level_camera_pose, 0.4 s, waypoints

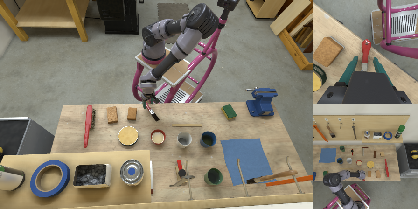R -9 969 572, 0 100 0, 82 -1 57, 48. Camera 1010, 4 86 51, 100 -5 0
R498742393500600500582499557048

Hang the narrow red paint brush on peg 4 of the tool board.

R498749393
